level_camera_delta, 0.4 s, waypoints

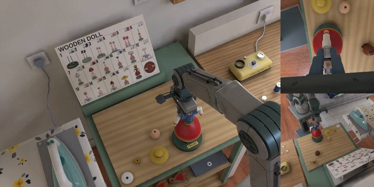R 63 942 545, -4 100 -2, -43 0 90, 13. Camera 1201, -8 82 56, 100 10 0

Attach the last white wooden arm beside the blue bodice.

R499504500500500500495
